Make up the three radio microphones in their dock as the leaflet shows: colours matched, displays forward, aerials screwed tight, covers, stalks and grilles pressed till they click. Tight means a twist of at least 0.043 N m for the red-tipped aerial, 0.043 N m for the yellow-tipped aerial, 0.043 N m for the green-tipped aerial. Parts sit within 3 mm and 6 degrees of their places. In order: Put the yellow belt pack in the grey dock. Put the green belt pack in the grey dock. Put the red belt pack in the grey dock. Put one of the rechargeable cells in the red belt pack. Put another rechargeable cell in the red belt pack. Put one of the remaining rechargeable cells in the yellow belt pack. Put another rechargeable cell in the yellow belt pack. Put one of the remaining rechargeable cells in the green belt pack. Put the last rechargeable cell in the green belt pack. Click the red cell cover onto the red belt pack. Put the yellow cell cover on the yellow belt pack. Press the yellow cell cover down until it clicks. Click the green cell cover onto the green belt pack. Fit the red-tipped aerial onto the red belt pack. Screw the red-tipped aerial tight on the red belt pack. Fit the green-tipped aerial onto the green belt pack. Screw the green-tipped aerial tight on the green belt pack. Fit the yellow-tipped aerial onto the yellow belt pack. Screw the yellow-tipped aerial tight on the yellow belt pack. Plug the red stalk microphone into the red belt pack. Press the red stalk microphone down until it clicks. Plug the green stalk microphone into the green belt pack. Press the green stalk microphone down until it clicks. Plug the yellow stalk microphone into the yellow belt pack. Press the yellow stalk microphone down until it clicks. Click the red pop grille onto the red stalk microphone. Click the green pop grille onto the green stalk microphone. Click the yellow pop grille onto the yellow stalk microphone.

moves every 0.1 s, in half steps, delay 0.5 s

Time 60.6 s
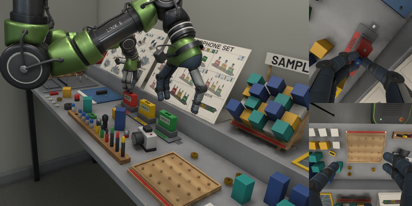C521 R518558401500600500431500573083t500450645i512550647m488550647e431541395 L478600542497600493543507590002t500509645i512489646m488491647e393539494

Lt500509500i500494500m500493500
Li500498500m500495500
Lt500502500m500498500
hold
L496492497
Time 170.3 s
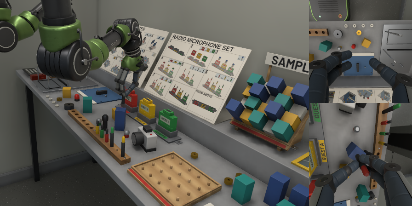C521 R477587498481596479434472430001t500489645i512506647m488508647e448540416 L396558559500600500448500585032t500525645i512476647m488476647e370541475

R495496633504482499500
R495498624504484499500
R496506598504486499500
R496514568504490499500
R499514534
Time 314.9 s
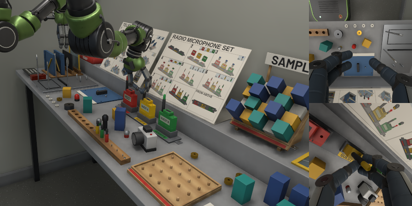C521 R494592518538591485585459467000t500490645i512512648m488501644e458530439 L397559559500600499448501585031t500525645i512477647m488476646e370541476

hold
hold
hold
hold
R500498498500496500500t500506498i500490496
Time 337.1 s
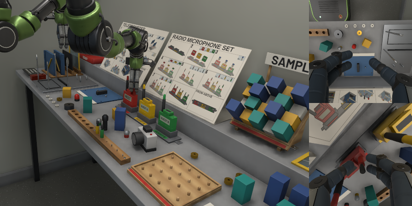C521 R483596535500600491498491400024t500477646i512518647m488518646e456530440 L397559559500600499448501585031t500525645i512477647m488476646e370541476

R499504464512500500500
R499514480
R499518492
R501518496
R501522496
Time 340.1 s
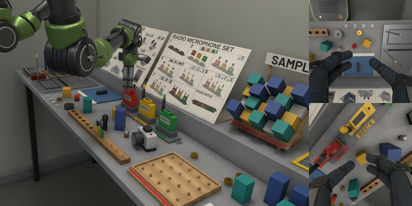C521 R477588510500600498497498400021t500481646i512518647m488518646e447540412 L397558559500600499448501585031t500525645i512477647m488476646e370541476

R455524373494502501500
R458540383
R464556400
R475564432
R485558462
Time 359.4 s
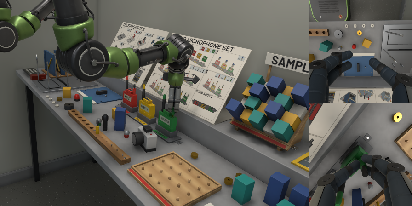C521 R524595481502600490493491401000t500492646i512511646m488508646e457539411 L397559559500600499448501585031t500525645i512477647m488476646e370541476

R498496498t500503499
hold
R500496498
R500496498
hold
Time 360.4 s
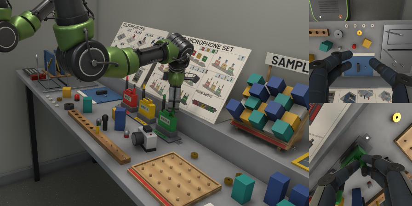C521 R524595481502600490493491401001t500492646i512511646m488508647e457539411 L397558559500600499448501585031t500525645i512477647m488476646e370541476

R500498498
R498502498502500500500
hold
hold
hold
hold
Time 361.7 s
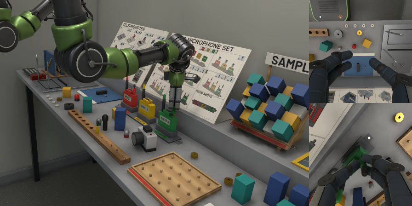C521 R524595481502600495493495400001t500492646i512511646m488508647e456540410 L397558559500600499448501585031t500525645i512477647m488476646e370541476

R498506498
hold
hold
hold
Rt500502499i500498499
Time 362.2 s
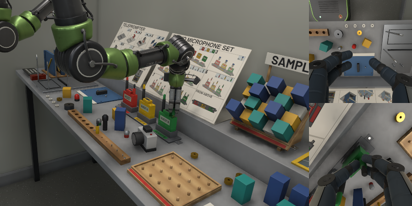C521 R524596481502600495493495400001t500492646i512511646m488508647e456540410 L397558559500600499448501585031t500525645i512477647m488476646e370541476

Rt500501500i500499500m500499500
Rt500498500i500501500m500502500
Rt500497500i500503500m500503500
Rt500495500i500504500m500505500
Rt500490500i500508500m500509500
Rt500488500i500509500m500510500
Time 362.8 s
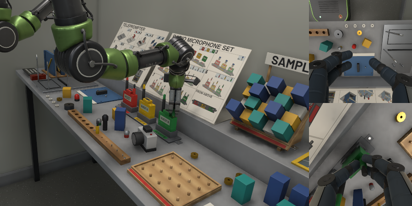C521 R524597481502600495493495400001t500492646i512511647m488508647e456540410 L397558559500600499448501585031t500525645i512477647m488476646e370541476

Rt500489500i500508499m500509500
Rt500492500i500501500m500503500
Ri500497500
Rm500498500
Rt500503500i500497500
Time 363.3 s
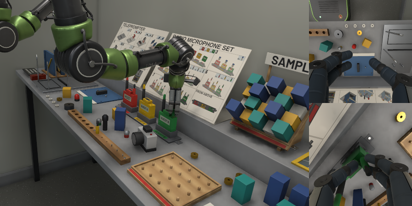C521 R524597481502600495493495400017t500483645i512519647m488516646e456540410 L397558559500600499448501585031t500525645i512477647m488476646e370541476

Rt500505500m500499500
hold
hold
hold
hold
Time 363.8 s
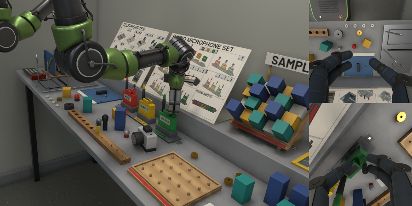C521 R524597481502600495493495400025t500476645i512519647m488518646e456540410 L397558559500600499448501585031t500525645i512477647m488476646e370541476

hold
R498482498
R498464498
R499446496
R499438492502500500500
R497452475506500501500
R498472459510500503500
R497498461
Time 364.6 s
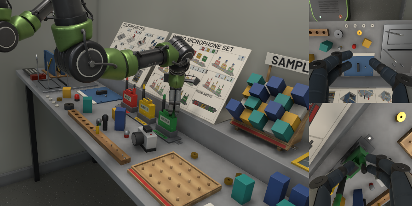C521 R524595481502600495493495400021t500481645i512518647m488518646e456540410 L397558559500600499448501585031t500525645i512477647m488476646e370541476

R498512473506500503500
R498518488
R499516494
R498518498
R498520498
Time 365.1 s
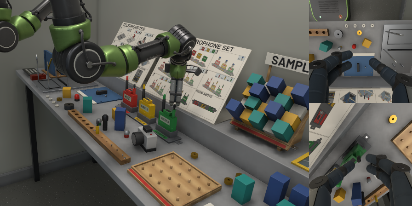C521 R524586477501600499493499400021t500481645i512518647m488518646e454540407 L397559559500600499448501585031t500525645i512477647m488476646e370541476

R499520496t500497502
R499516496
R499508494t500495503
R499500494
R499490494t500495503
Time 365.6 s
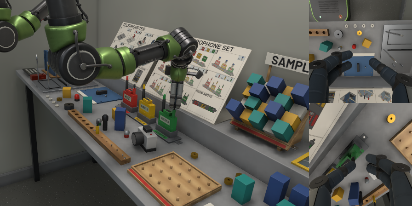C521 R524588475500600501493501400018t500483644i512518647m488518646e454540406 L397558559500600499448501585031t500525645i512477647m488476646e370541476

R499484496t500496503
R498484498
Rt500501500
Rt500502498
Rt500503498
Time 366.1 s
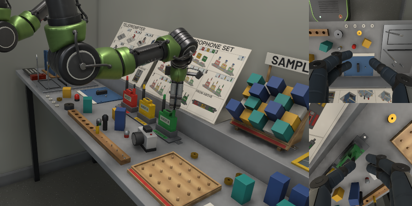C521 R524588475500600501493501400020t500481645i512518647m488518646e453540406 L397559559500600499448501585031t500525645i512477647m488476646e370541476

hold
hold
R482500497500498500500
R460504496
R426506494498494500500
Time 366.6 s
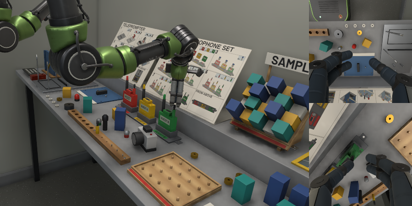C521 R524586475500600500493500400022t500479647i512518647m488518646e454540406 L397558559500600499448501585031t500525645i512477647m488476646e370541476

R398510494496492499500
R378512493496492499500
R368514491496490499500
R364514491496490499500
R362514491496490501500
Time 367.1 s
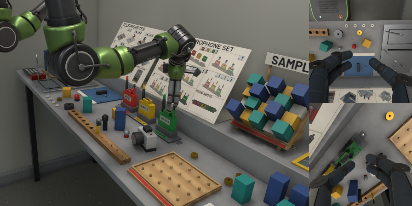C521 R521586475500600500493500400020t500481646i512518647m488518646e452541405 L397558559500600499448501585031t500525645i512477647m488476646e370541476

R362514491498490502500
R362516491498490502500
R362518491498490502500
R364524491496490501500
R376540491496492501500
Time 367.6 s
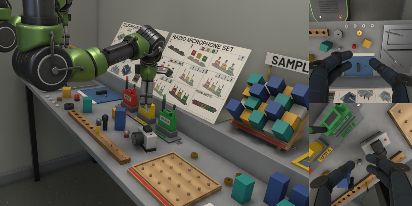C521 R492589473501600496501496400020t500481646i512518647m488518646e437541392 L397558559500600499448501585031t500525645i512477647m488476646e370541476

R394556493498492502500
R428564496
R460560496
R484540498
hold
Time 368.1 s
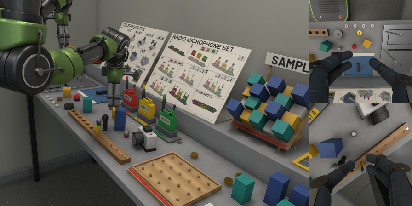C521 R467593472501600494507494400020t500481646i512518647m488518646e433539380 L397558559500600499448501585031t500525645i512477647m488476646e370541476

hold
R498500498
hold
hold
R498510498
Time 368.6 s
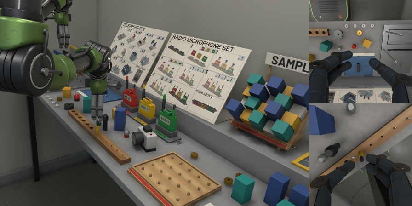C521 R455604471501600493510493401020t500481646i512518647m488518646e436538374 L397558559500600499448501585031t500525645i512477647m488476646e370541476

R498524498
R498540498
R498550500
R498550498500500498500
R498542498
R498526498
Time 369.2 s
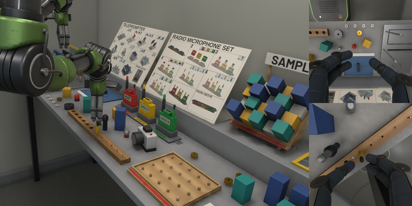C521 R455606471500600493510493401020t500481646i512518647m488518646e436538374 L397558559500600499448501585031t500525645i512477647m488476646e370541476

hold
hold
hold
hold
Rt500505500i500495500m500495500
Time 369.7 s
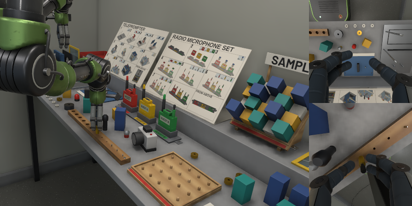C521 R455615471501600493510493401020t500481646i512518647m488518646e437538375 L397558559500600499448501585031t500525645i512477647m488476646e370541476

hold
Rt500505500i500495500m500495500
Rt500505500i500495500m500495500
Rt500505500i500495500m500495500
Rt500505500i500495500m500495500
Rt500506500i500495500m500495500
Rt500500499i500500499m500495500
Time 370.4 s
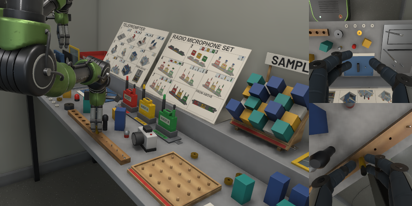C521 R455615471501600493510493401012t500485646i512514647m488514647e437538375 L397558559500600499448501585031t500525645i512477647m488476646e370541476

Rt500503498i500497498m500498499
Rt500506497i500494498m500497498
Ri500495498
hold
hold
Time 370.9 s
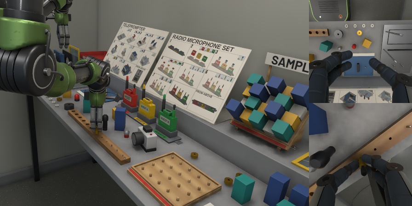C521 R455615471501600493510493401002t500490647i512510648m488509647e437538375 L397558559500600499448501585031t500525645i512477647m488476646e370541476

R500482500
R500458500
R504424503
R513398508500502500500
R535390525500504500500
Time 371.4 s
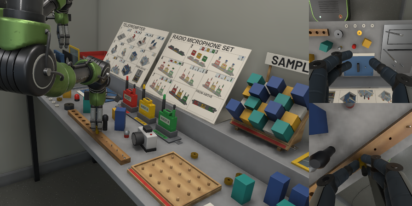C521 R455615471501600493510493401001t500491645i512509647m488508647e437538375 L397558559500600499448501585031t500525645i512477647m488476646e370541476

R559398543500506500500
R584426562500508500500
R603454575498510500500
R612478582498512500500
R615488585498512500500
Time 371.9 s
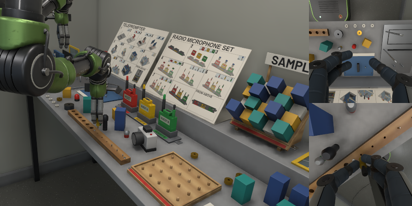C521 R456603472501600494509493401001t500491645i512510647m488508647e436538375 L397558558500600499448501585031t500525645i512477647m488476646e370541476

R617494585500512500500
R615494585500512500500
R614498583500512498500
R606500578500510498500
R586508563502508498500
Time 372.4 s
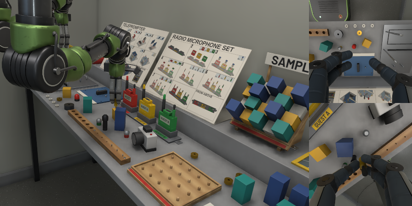C521 R474591486500600493503493400001t500491645i512510647m488508647e441541396 L397558559500600499448501585031t500525645i512477647m488476646e370541476

R560514545502506498500
R533514523
hold
hold
R500498498
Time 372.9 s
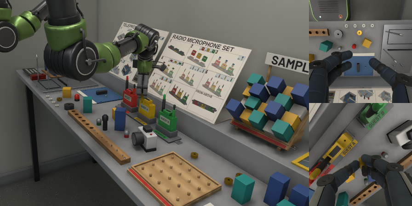C521 R498591503499600492495492400001t500491645i512510647m488508647e454539418 L397558559500600499448501585031t500525645i512477647m488476646e370541476

hold
hold
R500500500498500502500m500496498
R500502500494500501500
R498504500
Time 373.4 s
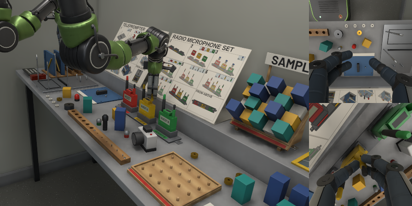C521 R504593508500600493493493401001t500491645i512510647m488508647e457537421 L397558559500600499448501585031t500525645i512477647m488476646e370541476

R498504500
hold
hold
hold
R500500498
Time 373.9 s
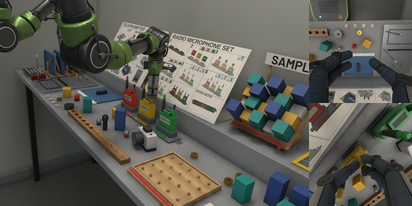C521 R504593508499600491493491401001t500491645i512509647m488508646e457537422 L397558559500600499448501585031t500525645i512477647m488476646e370541476

R500502498
R500504498
R498506498
R498506498
R498506498
R498508498
R498510498
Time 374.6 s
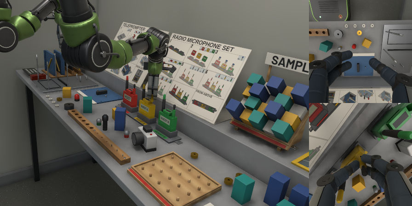C521 R504594508499600490493490401001t500491645i512509647m488508646e457537423 L397558559500600499448501585031t500525645i512477647m488476646e370541476

R500508498
hold
hold
hold
hold
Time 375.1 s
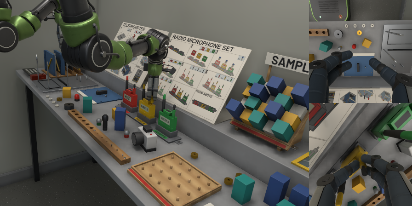C521 R504596508499600490493490401001t500491645i512509647m488508646e457537423 L397558559500600499448501585031t500525645i512477647m488476646e370541476

hold
R499500496
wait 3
Rt500502499i500497499m500499499
Rt500501500i500499500m500499500
Rt500498500i500502500m500501500
Rt500497500i500503500m500503500
Rt500496500i500504500m500504500
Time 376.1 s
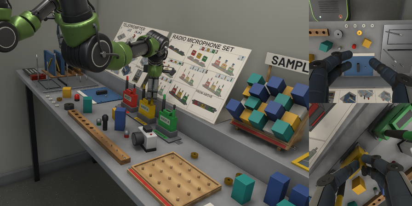C521 R504597508499600490493490401000t500491645i512510647m488508646e457537423 L397559559500600499448501585031t500525645i512477647m488476646e370541476

R500500498t500491500i500508500m500509500
Rt500489500i500508499m500509500
Rt500489501i500507499m500509500
Rt500491501i500502500m500503500
Ri500499500
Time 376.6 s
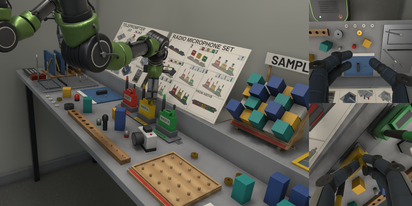C521 R504597508499600490493490401005t500489645i512513647m488510646e457537423 L397558559500600499448501585031t500525645i512477647m488476646e370541476

Rm500498500
Rt500496501i500498500
Rt500497502
Rt500498502
hold
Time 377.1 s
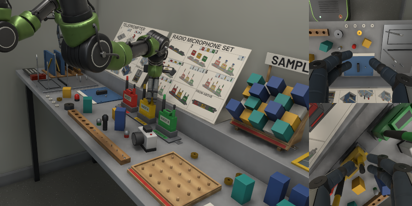C521 R504596508499600490493490401023t500480645i512520646m488520646e457537423 L397558559500600499448501585031t500525645i512477647m488476646e370541476

hold
Rt500498501
hold
Rt500499501
hold
R498494498
R498478498
R499458496t500499501
R499438494502500500500t500501499
R497442481506500499500t500502499
R495460465514500500500
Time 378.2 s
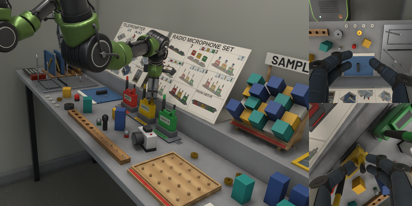C521 R504596508499600491493491401021t500480646i512518646m488518646e457537423 L397558559500600499448501585031t500525645i512477647m488476646e370541476

R496486459516500498500
R495506465514500500500
R497516479
R499518492
R498518498
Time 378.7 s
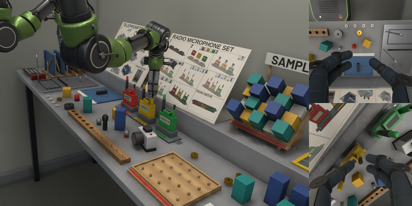C521 R504587506500600494493494400021t500480646i512518646m488518646e456538419 L397559559500600499448501585031t500525645i512477647m488476646e370541476

R498522498
R499522496498500500500
Rt500496502
R497514494
R497504494t500494503
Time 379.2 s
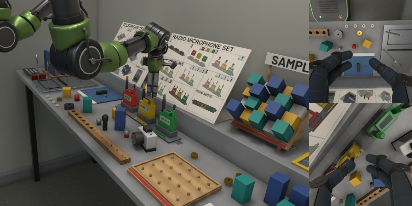C521 R504588502500600501493501400018t500483644i512518646m488518646e453539414 L397558558500600499448501585031t500525645i512477647m488476646e370541476

R499496494
R499486494t500494503
R499484496
hold
Rt500502499
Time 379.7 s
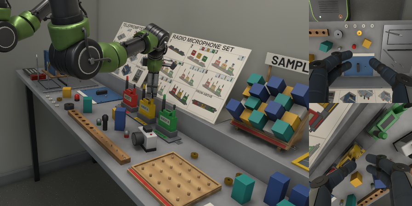C521 R503588503500600502493502400018t500483644i512518646m488518646e453539414 L397559558500600499448501585031t500525645i512477647m488476646e370541476

Rt500503498
hold
hold
R490494486500502500500t500497500i500504500m500504500
R476490468498504500500
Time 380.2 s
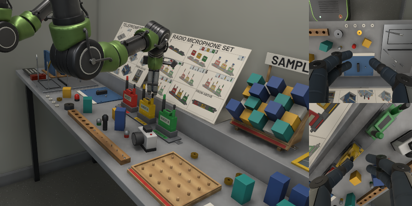C521 R503586502500600500493500400023t500478647i512518646m488518646e453540414 L397558559500600499448501585031t500525645i512477647m488476646e370541476

R452490443498506500500
R433494420496510501500
R419504404496512501500
R416518397494512501500
R424550409494510501500
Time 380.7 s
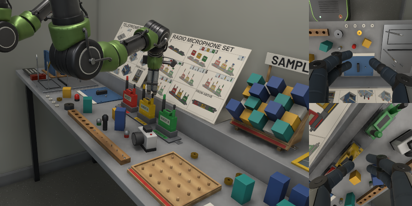C521 R502585500500600500492500400025t500478645i512520646m488520646e452540412 L397559559500600499448501585031t500525645i512477647m488476646e370541476

R438580425496508501500
R461608450
R476616472498504500500
R490604488
R495580495
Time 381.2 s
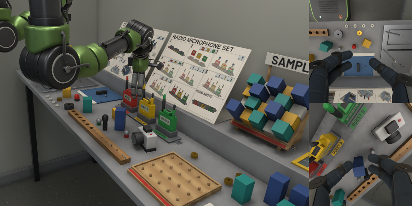C521 R487588482499600497485497401028t500477646i512522646m488522646e440541394 L397558558500600499448501585031t500525645i512477647m488476646e370541476

R498546498
R498522498
hold
hold
hold
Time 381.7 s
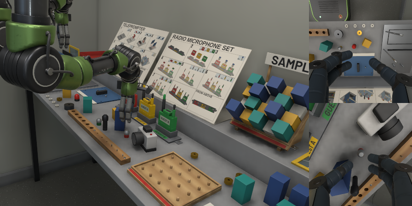C521 R482609476499600495482495402028t500477646i512522646m488522646e436541388 L397558559500600499448501585031t500525645i512477647m488476646e370541476

R499514496
R499530496
R499542496
R499542496
R498530498
R498516498
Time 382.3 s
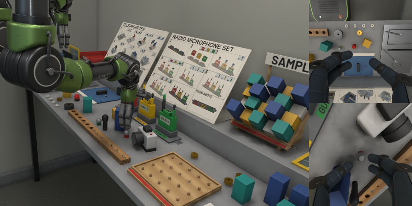C521 R482612476499600495482495402028t500477646i512522646m488522646e436541388 L397558559500600499448501585031t500525645i512477647m488476646e370541476

hold
hold
hold
hold
hold
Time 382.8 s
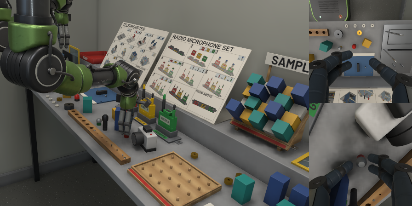C521 R482619476499600495482495402028t500477646i512522646m488522646e437541389 L397558559500600499448501585031t500525645i512477647m488476646e370541476

R498498500
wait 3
Rt500504500i500497500m500497500
Rt500505500i500496500m500496500
Rt500505500i500496500
Rt500505500i500496500m500496500
Rt500505500i500496500m500496500
Rt500505500i500496500m500496500
Rt500500499i500501500m500496500
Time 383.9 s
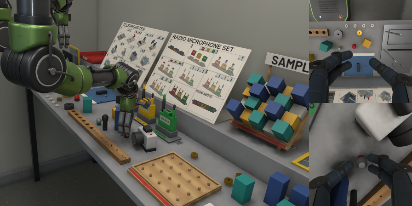C521 R482619476499600495482495402023t500480646i512520646m488520646e437541389 L397558559500600499448501585031t500525645i512477647m488476646e370541476

Rt500503498i500498499m500499499
Rt500507497i500495498m500496498
Rt500509497i500493498m500496498
hold
Rt500507498m500495499
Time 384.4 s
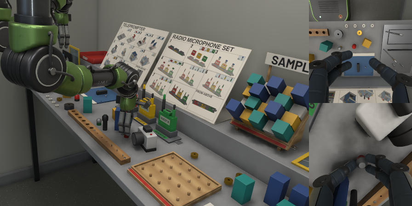C521 R482619476499600495482495402015t500484646i512517647m488516647e437541389 L397558559500600499448501585031t500525645i512477647m488476646e370541476

hold
hold
R500480498
R500456500i500493498m500494498
R500420502t500507497
